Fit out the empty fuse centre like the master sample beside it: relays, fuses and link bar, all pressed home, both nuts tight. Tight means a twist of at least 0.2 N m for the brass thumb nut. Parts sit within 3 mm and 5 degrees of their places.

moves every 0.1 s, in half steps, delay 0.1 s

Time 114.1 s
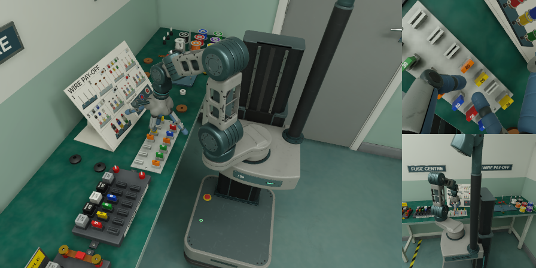C544 R464695463482598504525500597019t500481657i624500638m500519657r376500638e520593418

hold
R500500500
hold
hold
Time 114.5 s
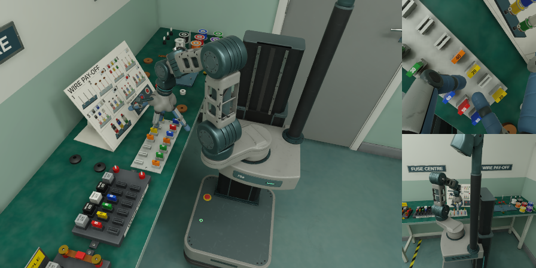C544 R466695467481598505524500597019t500481657i624500638m500519657r376500638e519593420

R477524506495500481500
R456548510491500466500
R459558510492500471500
R481548502497500487500t500504500m500495500
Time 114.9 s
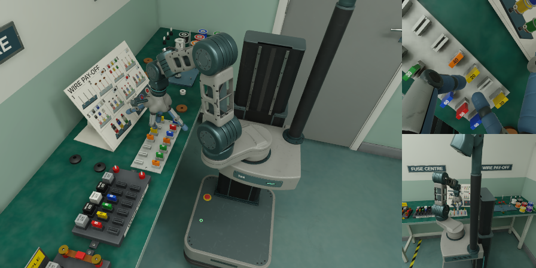C544 R462700469494600501525500597019t500481657i624500638m500519657r376500638e510595428

R499528498500500497500
R500512500t500504500m500495500
Rt500505500m500495500
Rm500495500
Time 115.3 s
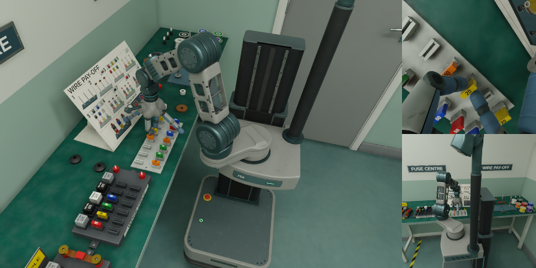C544 R459707469500600500525500597011t500485657i624500638m500515657r376500638e503598433

Rt500505500m500495500
R500494500t500504498m500492496
R499462496t500514491i497500503m500477485r503500503
R497426487t500523483i494500505m500464471r506500506
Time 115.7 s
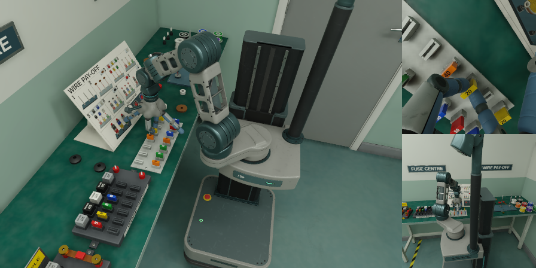C544 R459707469500600500525500597006t500488658i624500638m500512659r376500638e504597432

R488420453t500525481i493500506m500463468r507500506
R479438417502500499500t500525483i493500506m500463469r508500506
R469466389t500524484i493500505r507500506
R468488377i493500505r507500505
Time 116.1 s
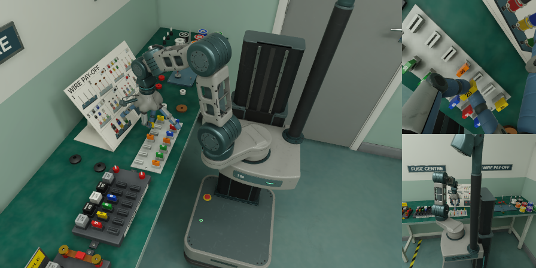C544 R457692460499600501525499597001t500490655i617500644m500510656r383500644e511595423

R466500376502500499500i493500505r507500505
R466502376i493500505r506500504
R468500374i493500505r506500504
R466500376
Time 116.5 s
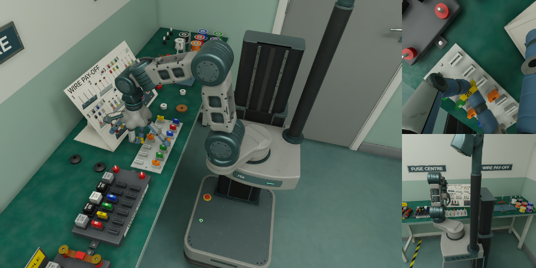C544 R450691434501600502525497597001t500490656i609500650m500510656r391500650e512595414

R466500376500500500500i499500500r503500502
R466502376i503500498
R469502381501498502500
R472504392501498502500i498500501
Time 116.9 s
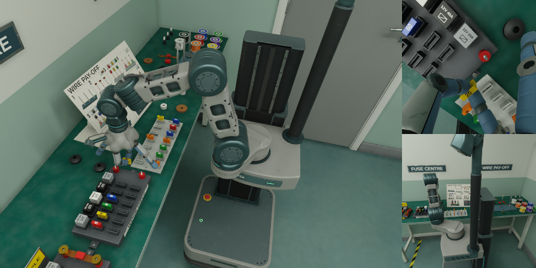C544 R443691408501600503525497597001t500490656i606500652m500510656r395500653e508597405

R478512415i498500501r499500499
R483520441500500500500
R490518472i498500501
R497510490i497500501r503500501
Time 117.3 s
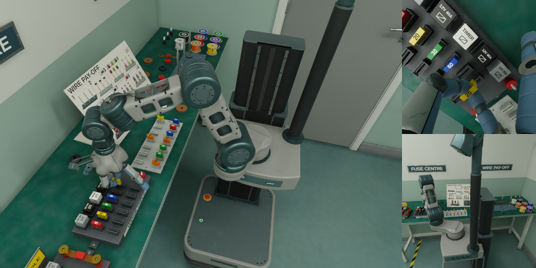C544 R438694389501600504524495597001t500490656i605500652m500510656r395500652e503601398

R500504500
Ri497500502r505500502
Ri495500502r505500503
hold
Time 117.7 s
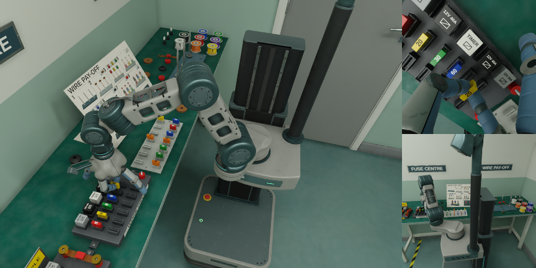C544 R438695388501600504525496597001t500490656i602500654m500510656r398500654e502602397

Ri498500501r503500502
R500502500t500528480i499500501m500458462
R500508500t500529479m500457460r500500499
R500514500r500500499
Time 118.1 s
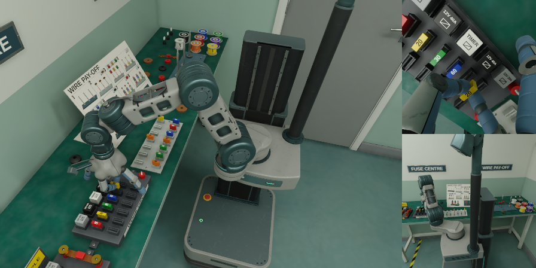C544 R438695388501600504524496597001t500490656i599500655m500510656r402500656e502602397

R500518500m500457459
R500522500i501500499r501500500
R501524502
R500520500
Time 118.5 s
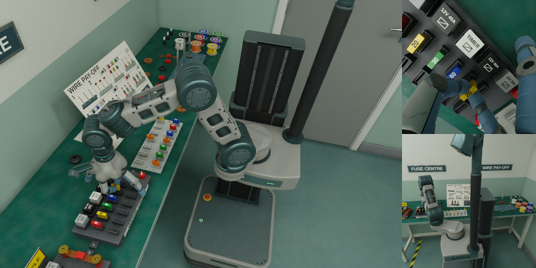C544 R438699388501600504524496597001t500490655i598500656m500510656r402500655e501602397

Ri499500500
hold
hold
R500512500
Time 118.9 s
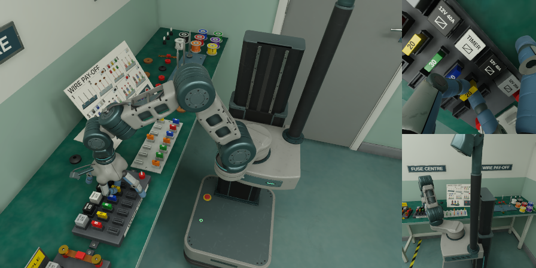C544 R437701388501600504524496597001t500490655i598500656m500509656r403500655e500603397

R500520500
R500524500
R503528500
hold
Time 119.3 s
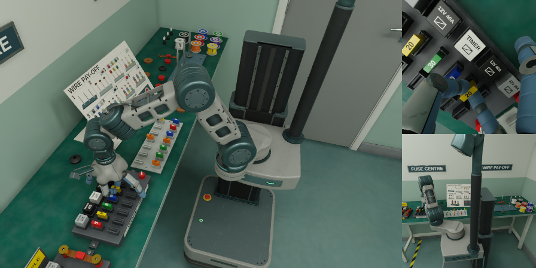C544 R437702388500600504524496597001t500490655i597500656m500509656r403500655e500603397

hold
R500508500t500523484m500465472
R500500500t500508496m500487493
R500498500t500499500m500501500
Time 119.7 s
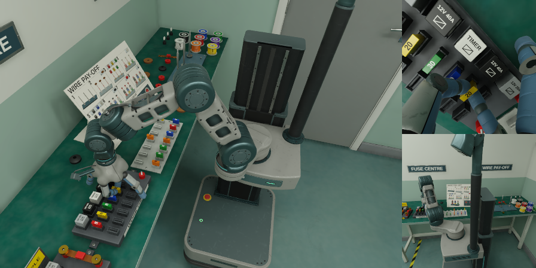C544 R437702388500600504524496597001t500490655i597500656m500510656r403500655e500603397

R501490502
R502458506t500498499m500502499
R505426516t500497499m500503499
R517428553t500495500i513500493m500506500r488500494
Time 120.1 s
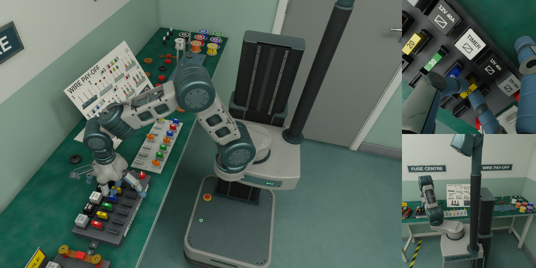C544 R438699389501600504524496597007t500487656i597500656m500512657r403500655e501602397

R529456590499500498500t500495502i515500492m500506501r480500489
R536486615497500500500i519500488m500505501r483500490
R540504622t500498501i516500489r486500490
R540512622i512500491r490500492
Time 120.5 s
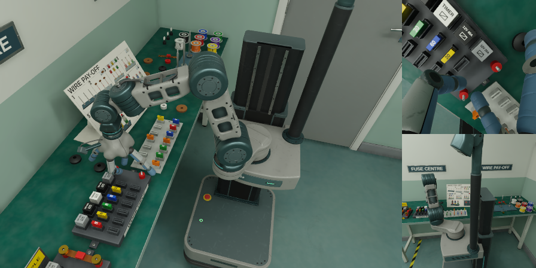C544 R443689405500600503524497597017t500482657i611500648m500518657r387500647e510597404

R540514622499500498500i507500494r492500493
R542514623i504500497
R540514622
R537514616500502500500
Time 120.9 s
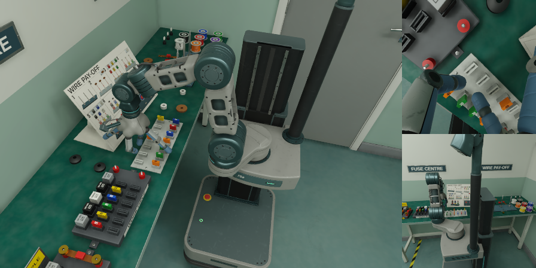C544 R451691431500600501524499597020t500481657i623500639m500519657r377500639e514595412

R535512608498502501500i501500499
R532510590
R522508569500500500500
R513504538
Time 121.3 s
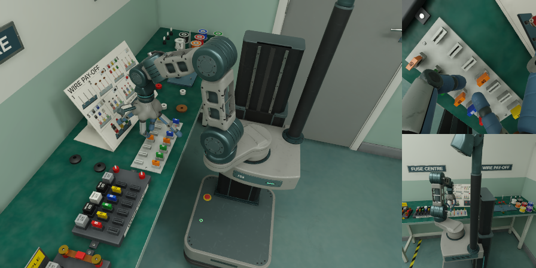C544 R459694453500600500525500597020t500481657i624500638m500519657r376500638e514594420

hold
hold
R499500498
hold
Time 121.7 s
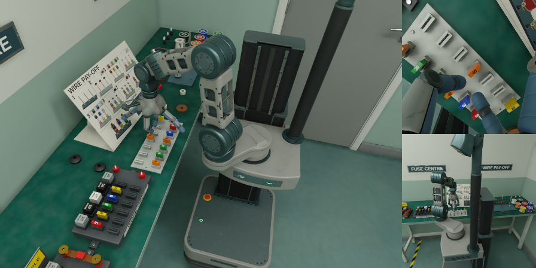C544 R461694458500600500524500597020t500481657i624500638m500519657r376500638e513595422

hold
R487528503
R475556504
R478562505
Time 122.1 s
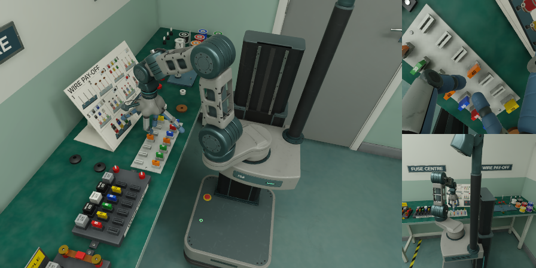C544 R460696458500600500524500597020t500481657i624500638m500519657r376500638e511595423

R490546503500500500500t500504500m500495500e470506527
R500528500
R500514500t500504500
Rt500504500m500495500
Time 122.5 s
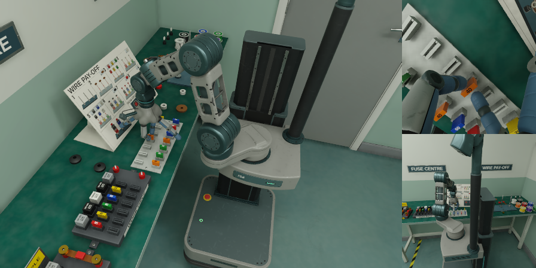C544 R457707459500600500525500597014t500483657i624500638m500516657r376500638e504597428

R500498500t500504500m500495500
Rt500504500m500495500
R500494500t500500499m500499499
R500464497t500510494i498500501m500484490r502500502
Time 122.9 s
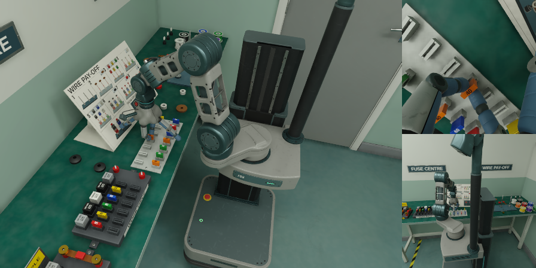C544 R457707459500600500525500597007t500487658i624500638m500513658r376500638e504597428

R497432490t500520487i495500504m500470478r505500504
R490422459t500526482i493500506m500462469r507500506
R481434425502500499500t500524483i493500505r507500505
R472462399t500523484i493500505m500464471r507500505
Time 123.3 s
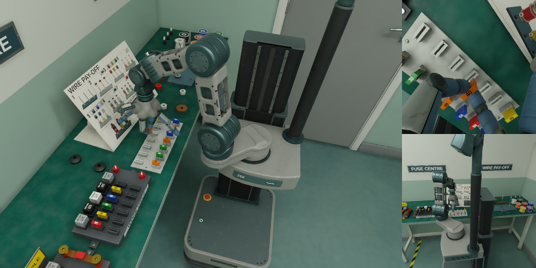C544 R456696455500600500525500597002t500489656i620500642m500510656r380500641e510595423

R468488387502500499500i493500505r507500505
R466500381i493500505r507500505
R467502380502500499500i493500505r507500505
R469500381i493500504r507500504
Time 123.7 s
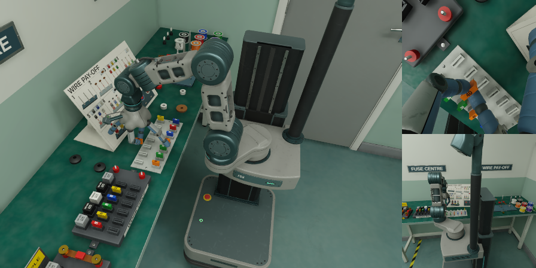C544 R450691433501600502525498597001t500490655i612500648m500510656r388500647e512595414

R470500383501498502500i493500504r507500504
R471502387501498502500i492500504r507500504
R474504398
R478512422500500500500i494500503r505500503
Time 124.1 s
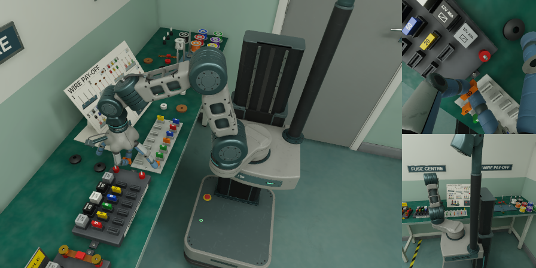C544 R443691408501600504524496597001t500490655i603500653m500510656r396500652e509597406

R486520447500500500500r505500502
R493518475
R497510493
R500504500
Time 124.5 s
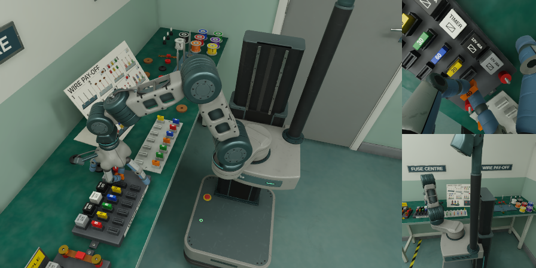C544 R440694396501600504525496597001t500490655i598500655m500510656r402500655e504599401

hold
hold
hold
R500506503t500526481m500459463
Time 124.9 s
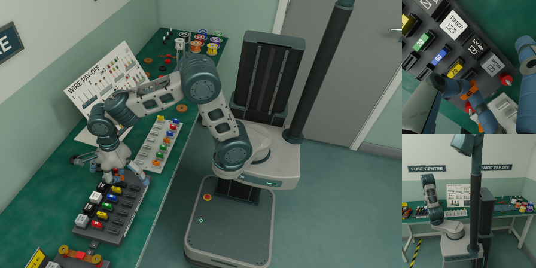C544 R440695396501600504524496597001t500490655i598500655m500510656r403500655e504599401

R500514503t500527480m500458461
R500518500498498501500
R500520500
R500522500500500500500
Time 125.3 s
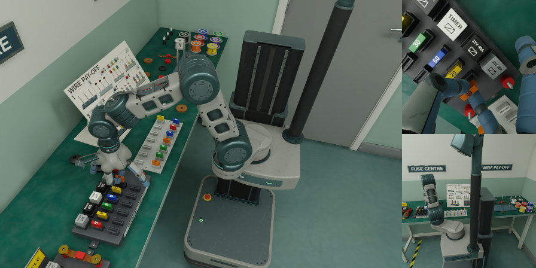C544 R440698396501600503524497597001t500490655i598500655m500510656r403500655e503600401

R500522500
R502514499
hold
hold
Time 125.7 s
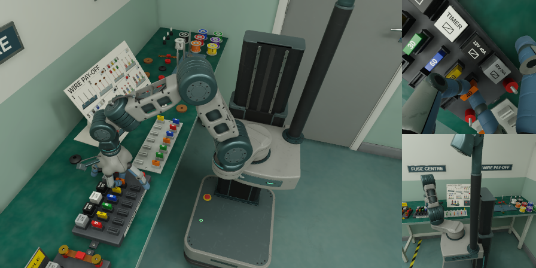C544 R440701396501600503524497597001t500490655i598500655m500510656r403500655e502601401

R500512500
R500520500
R500522500
R500522500
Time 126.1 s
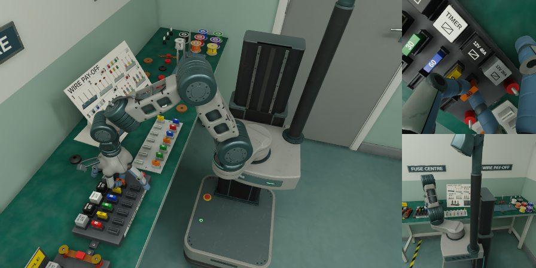C544 R440702396501600503524497597001t500490655i598500655m500510656r403500655e501601401

R500520500t500528479
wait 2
R500508500t500515491m500476484
R500500500t500499500m500499500
R500498500t500498500m500502500
